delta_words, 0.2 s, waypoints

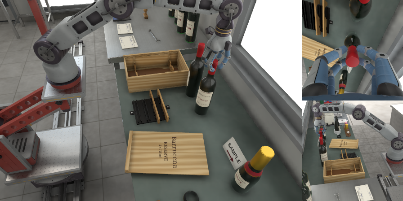R 269 538 713, 1 100 0, 89 -1 46, 21, tips 18 -20 146, 18 18 145, -18 18 145, -18 -18 145. Base. Camera 835, 0 73 68, 100 -1 0

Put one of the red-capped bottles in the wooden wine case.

R right 0 open 8t500497501i500505501m500503501r500496501 B500500500
